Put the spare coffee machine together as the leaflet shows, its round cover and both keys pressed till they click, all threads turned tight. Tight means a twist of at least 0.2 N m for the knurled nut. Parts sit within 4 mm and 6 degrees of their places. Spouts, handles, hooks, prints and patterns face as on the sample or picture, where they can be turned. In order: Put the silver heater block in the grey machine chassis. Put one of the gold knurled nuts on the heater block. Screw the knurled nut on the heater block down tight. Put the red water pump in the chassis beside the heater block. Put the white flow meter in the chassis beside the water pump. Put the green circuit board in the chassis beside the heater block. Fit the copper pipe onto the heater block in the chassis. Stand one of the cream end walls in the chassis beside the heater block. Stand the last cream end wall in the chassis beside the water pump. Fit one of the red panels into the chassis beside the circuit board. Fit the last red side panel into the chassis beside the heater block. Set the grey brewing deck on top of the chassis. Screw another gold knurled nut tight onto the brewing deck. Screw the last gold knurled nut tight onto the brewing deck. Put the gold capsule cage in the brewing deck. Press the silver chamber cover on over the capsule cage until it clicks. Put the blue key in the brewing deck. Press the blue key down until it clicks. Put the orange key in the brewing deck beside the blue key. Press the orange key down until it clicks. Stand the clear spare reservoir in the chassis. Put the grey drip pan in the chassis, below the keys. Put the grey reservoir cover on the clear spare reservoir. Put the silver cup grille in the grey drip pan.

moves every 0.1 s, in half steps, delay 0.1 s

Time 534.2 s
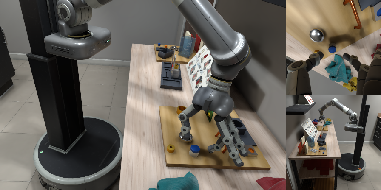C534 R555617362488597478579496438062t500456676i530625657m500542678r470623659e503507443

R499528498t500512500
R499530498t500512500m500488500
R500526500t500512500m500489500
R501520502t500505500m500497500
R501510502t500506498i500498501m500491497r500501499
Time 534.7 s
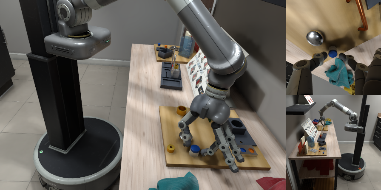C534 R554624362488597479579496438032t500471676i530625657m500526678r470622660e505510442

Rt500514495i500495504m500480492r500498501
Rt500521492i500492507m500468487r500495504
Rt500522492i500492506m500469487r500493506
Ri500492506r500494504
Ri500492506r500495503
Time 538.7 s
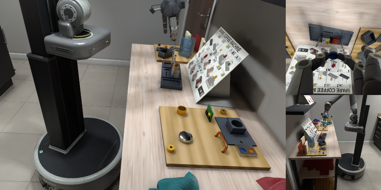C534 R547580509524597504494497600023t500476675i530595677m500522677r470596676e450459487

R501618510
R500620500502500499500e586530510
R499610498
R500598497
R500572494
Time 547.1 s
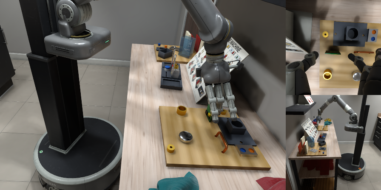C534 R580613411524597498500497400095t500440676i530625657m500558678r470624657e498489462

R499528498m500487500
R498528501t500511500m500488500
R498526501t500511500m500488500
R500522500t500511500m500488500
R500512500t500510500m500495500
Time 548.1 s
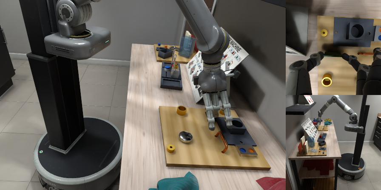C534 R580621411524597497499498400055t500459676i530619661m500537677r470620661e501493460

Ri500492506r500492506
Ri500492505r500492505
Ri500492505r500492505
Ri500492505r500492505
Ri500492505r500492505
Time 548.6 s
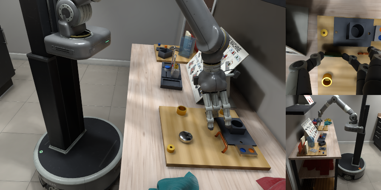C534 R580621411524597497499498400055t500459675i530608669m500537677r470608669e501493460

Ri500492505r500492504
R500498500i500491504r500492504
R500484500r500493504
R498466504
R484454530
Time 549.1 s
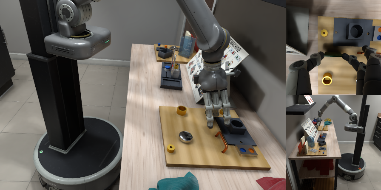C534 R580619411524597497499498400055t500460675i530596675m500538677r470597675e501492461

R467452563502502499500
R455454586503504500500
R449460597504504502500
R444464601504504502500
R444464604
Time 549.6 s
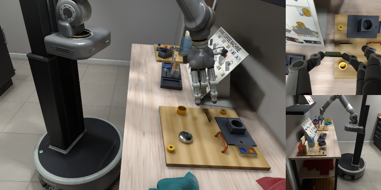C534 R569606431525597499496499400055t500460675i530595676m500538677r470595676e489478472

R444464604504504502500
R444466604504504502500
R446466602504504502500
R446464602
R447464604504502502500
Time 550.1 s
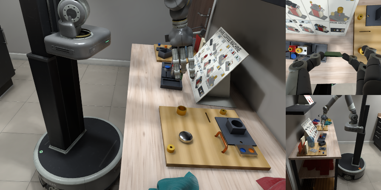C534 R553596460525597500492502400055t500460675i530595676m500538677r470595676e468465485

R444466604504504502500
R444466604504504502500
R447468604504504502500
R454486603504504502500
R469512598
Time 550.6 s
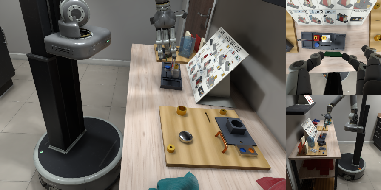C534 R538587489525597502488505401055t500460675i530595676m500538677r470595676e445459488

R504554563503502500500
R534592521
R546602498
R542590490
R525564489
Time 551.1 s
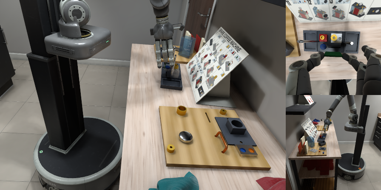C534 R542607500524597503487506401055t500460675i530595676m500538677r470595676e460462495

R515542493
R505522496
R500506497500500500500
hold
hold
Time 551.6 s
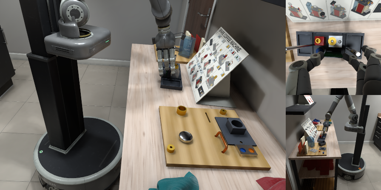C534 R545615499524597503487507401055t500460675i530595676m500538677r470595676e471467497

hold
hold
R500500500
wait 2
R500500500
R501502502497500500500
R500504503
R498506501
R500506497
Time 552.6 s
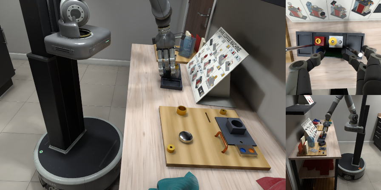C534 R545616499525597502487505401055t500460675i530595676m500538677r470595676e471467498

R500504497
hold
R499502496
hold
R500504497497500500500
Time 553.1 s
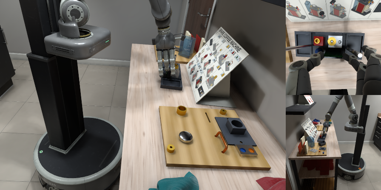C534 R545617498525597502487505401055t500459675i530595676m500537677r470595676e472468497

R500504503494500500500
R500506506493500501500
R501508504493500501500
R501510504494500500500
R500512503496500501500
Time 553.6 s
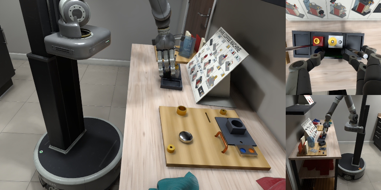C534 R545618499525597497487501401055t500460675i530595676m500538677r470595676e473469502

R500512503
R501510502
R500506500
hold
hold
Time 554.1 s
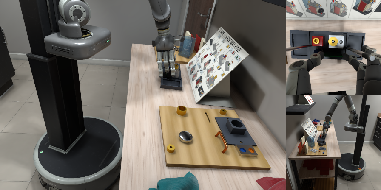C534 R545620499524597496487499401055t500460675i530595676m500538677r470595676e474470505

hold
R500500500
hold
hold
hold
R500500500
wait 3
Rt500523494i500499501m500464488
Rt500507499i500500501m500489498
Rt500499500i500500499m500501500
Rt500498500i500500499m500502500
Rt500497500m500503500
Rt500496500i500503499m500504500r500502499
Rt500495500i500512494m500505500r500515492
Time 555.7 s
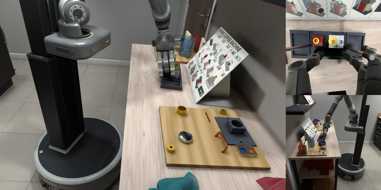C534 R545619500524597496487499401061t500457675i530595675m500541678r470595676e474470505

Ri500521489m500504500r500517491
Rt500498500m500502500r500516490
Ri500517488r500513490
R500498500i500511492r500510492
R500488500i500508493r500511491
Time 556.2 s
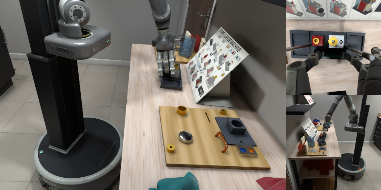C534 R545619499524597496487499401069t500453675i530618662m500545678r470615665e474470505

R500478500
R500472500
R500474500i500501499r500502498
hold
hold
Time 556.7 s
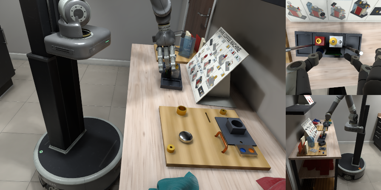C534 R545613500524597496487499401069t500453675i530624657m500545678r470624657e469467504

R502500499
hold
R498496501t500505500m500495500
R496482501t500512500m500488500
R491462502
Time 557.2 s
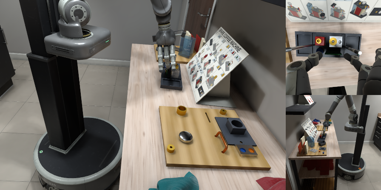C534 R545613500524597496487499401065t500454676i530624657m500543678r470624657e469467504

R480434507t500503500m500499500
R469412511t500509498i500497503m500487497r500498502
R463396503498504501500t500504500i500501500m500496500r500501500
R469400482498510504500t500509498i500498502m500486497r500498502
R495436439500524506500t500520495i500494505m500472491r500494505
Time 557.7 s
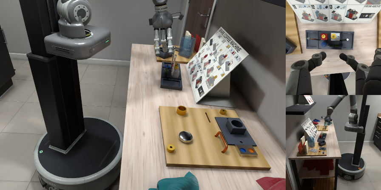C534 R538590501524597495485499401040t500466675i530624657m500529677r470624657e449460496

R521478399501534507500t500504499i500499500m500494499r500499501
R537510386499536508500t500496502i500505496m500510504r500502498
R540524384499538508500
R540528384500536506500i500507494m500512503
R542528384500536506500i500505496
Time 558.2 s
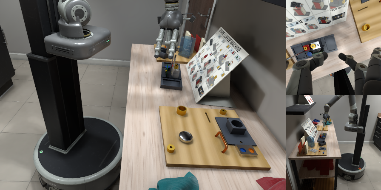C534 R544588473515598490455498411037t500469675i530622660m500529678r470624658e454461494

R541528385500536506500
R541530385501536504500i500501499
R541528385501536504500i500501499
R541528385501536504500
R542528387503536503500
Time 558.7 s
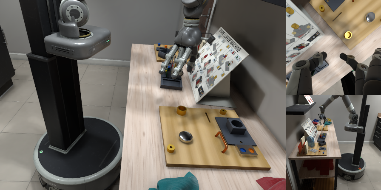C534 R556596440505599488427495432040t500467676i530623658m500531678r470624657e481472494

R541528385503536503500
R540528384503534503500
R541528385504534502500
R541528385504536502500
R539528387504536502500
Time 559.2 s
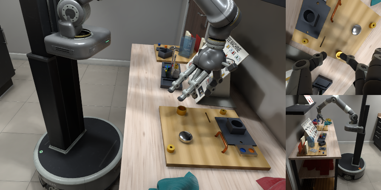C534 R568604408496600492408494461040t500467676i530623658m500531678r470624657e504492479

R536526395504532502500
R534522405503528500500
R530518419503524500500
R525516434502520499500
R521516442502518499500
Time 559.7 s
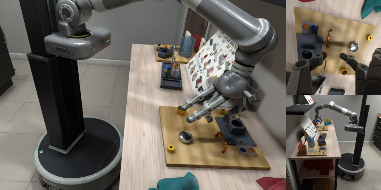C534 R577611382492600498401491488040t500467676i530623658m500531678r470624657e515518455

R518518450502516499500
R513524463502512499500
R507520478
R505508490
hold
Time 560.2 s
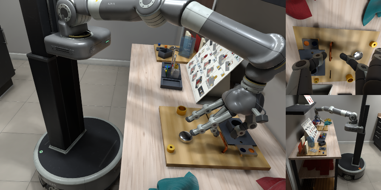C534 R580617372491600500400491499040t500467676i530623658m500531678r470624657e513538438

R500500500
hold
R500498500500502500500
hold
hold
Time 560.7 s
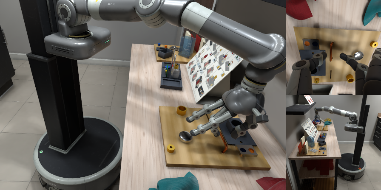C534 R580616372492600500400492499040t500467676i530623658m500531678r470624657e513538438

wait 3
R503510500t500505500m500496500
R507520502500498500500
R507528499m500496500
R504530499t500505500m500496500
R503528500t500505500m500496500
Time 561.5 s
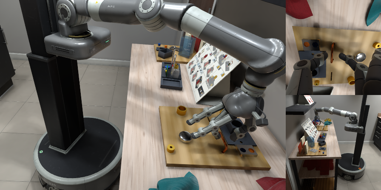C534 R581620372492600500400492498033t500471676i530623658m500527678r470624657e513542437

R501522502m500496500
R500510500t500505500m500496500
R500502500t500505500m500496500
Rm500496500
Rt500505500m500496500
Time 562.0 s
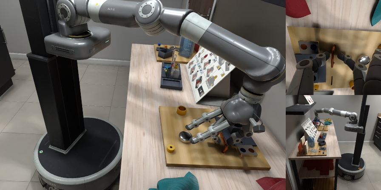C534 R582625372492600500400492499021t500477676i530623658m500522678r470624657e513545436

Rt500504500m500496500
Rt500504500m500496500
Rt500504500m500496500
Rt500504500m500496500
Rt500504500m500496500
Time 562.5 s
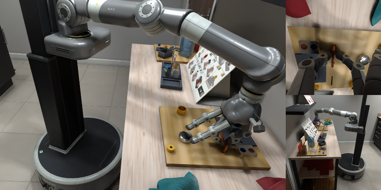C534 R582625372492600500400492498010t500483676i530623658m500516678r470624657e513545436

Rt500504500m500496500
Rt500503499i500501499m500495498
Rt500511495i500498501m500483492r500496504
Rt500518491i500495504m500471485r500493506
Rt500521489i500492506m500468482r500493506
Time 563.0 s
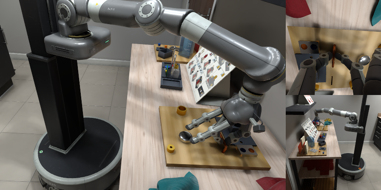C534 R582625372492600500400492498004t500486676i530622659m500513678r470624657e513545436

Ri500493505r500492506
Ri500495503r500492506
Ri500499501r500492506
Ri500501499r500492505
Rr500492505
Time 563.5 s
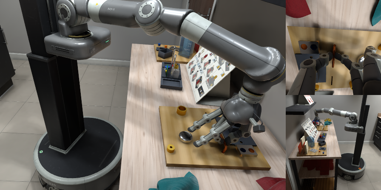C534 R582625372492600500400492498002t500488675i530606672m500512677r470612667e513545436

Rr500492505
Ri500503498r500492505
R500496500r500492504
R500484500
R500470503500498500500
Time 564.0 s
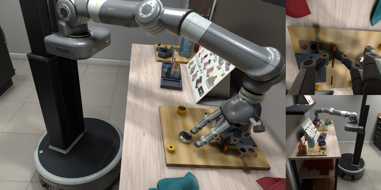C534 R582625372492600500400492498002t500488675i530604673m500512677r470601674e513545436

R494464518500488500500r500496501
R490468535500478500500
R488470545500474500500
R485470553500468500500
R481472567500460500500
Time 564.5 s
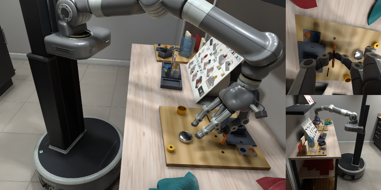C534 R580616378492600499402492484002t500488675i530605673m500512677r470594676e515529446

R478472582500452500500
R475470593498444501500
R472468599500440503500
R471468604501436502500
R470468606501436502500
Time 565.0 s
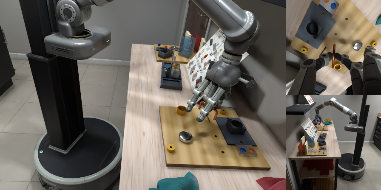C534 R574608401495600495421493440001t500488675i530605672m500512677r470594676e510502467

R468468604501436502500
R471468604501436502500
R471468604500436503500
R470468603500436503500
R471468604501438502500
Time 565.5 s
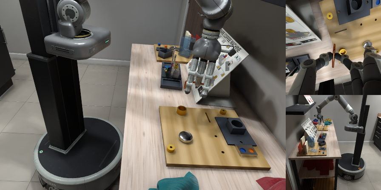C534 R565600431499600493472493404001t500488675i530605672m500512677r470594676e494481482

R471468601503438503500
R471468601503436503500
R473468603501436502500
R473468603501436502500
R471468604501436502500
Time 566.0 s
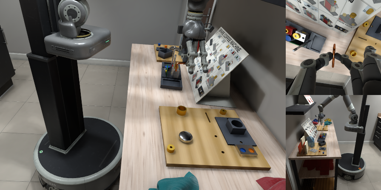C534 R557591460503600493534493406001t500488675i530605672m500512677r470594676e475469488

R471468601501438502500
R471468601503438503500
R471468604503436503500
R474472604501436502500
R483492597501438502500
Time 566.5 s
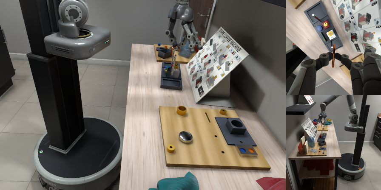C534 R549582489505600497583494444001t500488675i530605672m500512677r470594676e460462491

R498518586501440502500
R522558553501458502500
R540592516501482502500
R544600493
R539590484502500499500
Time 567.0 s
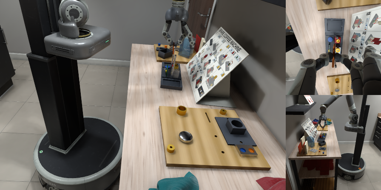C534 R551592507505600499599495486001t500488675i530605672m500512677r470594676e468465495

R525566486
R513546491
R506524495
hold
R500500497
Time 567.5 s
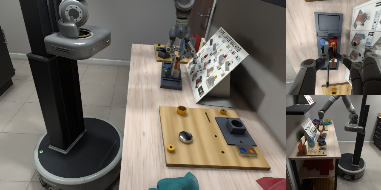C534 R557608505505600499599495487001t500488675i530605672m500512677r470594676e481472496

hold
hold
hold
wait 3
R500502500
R499506498500502503500
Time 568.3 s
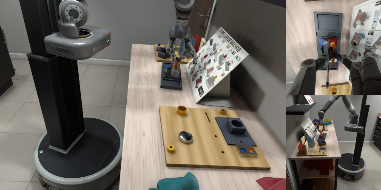C534 R558608505506600499599494486001t500488675i530605672m500512677r470594676e481472496

R499510498501502504500
R502512499
R502510499
R500512500
R500516500
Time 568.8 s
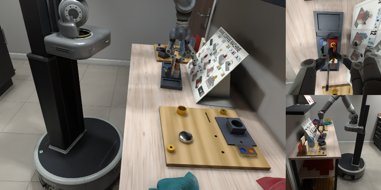C534 R557610505504600500599496485001t500488674i530605672m500512677r470594676e483474496

R500498500
Rt500516492m500475486
Rm500475486
hold
hold
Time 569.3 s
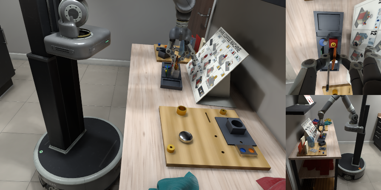C534 R557610505504600500599496485000t500491673i530605672m500507675r470594676e483474496

hold
R500500500i500502498m500474486r500499501
R502506499t500499502i500520485m500502503r500531481
R500510500t500498502
R500510500
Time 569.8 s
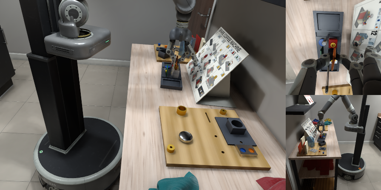C534 R558611505504600500599496486000t500489675i530611668m500509677r470609669e484474496

R500510500t500499499i500508493m500500499r500507494
R500510500t500505497i500501499m500491495r500499500
R500506500t500513493i500497502m500479489r500496503
Rt500520489i500495504m500470482r500494505
Rt500514492i500490508m500478488r500490507
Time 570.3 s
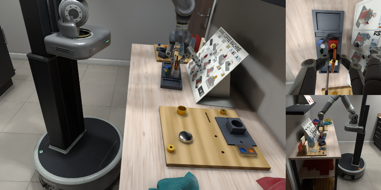C534 R558614505504600500599496485000t500489674i530617664m500507676r470617664e485475497

Rt500508496i500488508m500487494r500488508
Rt500504498m500493497r500491506
Rt500499499i500499501m500498498r500502499
Rt500491500i500511492m500509501r500511492
Rt500486501i500519485m500515502r500518487
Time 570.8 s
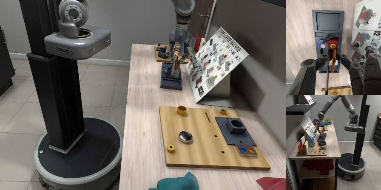C534 R558613505504600500599496485000t500488674i530606671m500508676r470603673e485475497

Rm500515503
Ri500511491m500509502
R499498498t500497501m500503501r500508493
R499488498t500500501r500505496
R500476500t500501501m500499500r500506496
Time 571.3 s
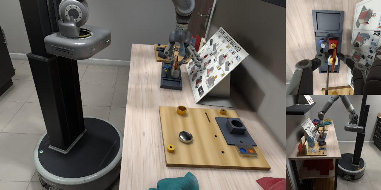C534 R557613505504600500599496485024t500475675i530625657m500522679r470615665e485475497

R500472500t500502500
R500474500m500498500r500505496
R500484500t500502500r500506494
hold
R500500500
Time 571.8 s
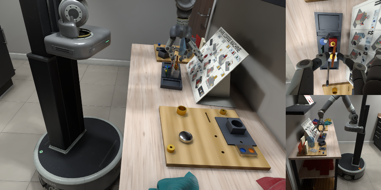C534 R557607505504600500599496486020t500477676i530625657m500521679r470622659e481472496

Rt500501500m500499499r500503497
R500500500500502500500t500501500r500503497
R499500496505502496500r500503497
R498500489509502492500
R496500480514504488500r500503497
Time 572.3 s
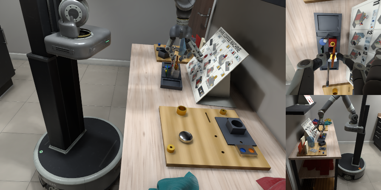C534 R558607504506600502599495484018t500479676i530625657m500519678r470618662e481472495

R496498477518506484500r500503497
R496498480517506486500r500503497
R497500484512504490500
R499500493r500505496
Rr500506495
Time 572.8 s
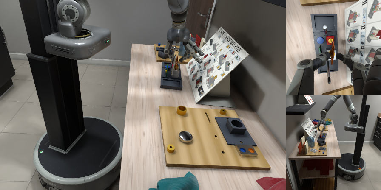C534 R557607499517597514597486479018t500479676i530625657m500519678r470615665e476469486

hold
Rr500505496
Rt500504500m500497500r500506494
Rm500496500
Rt500505500m500496500
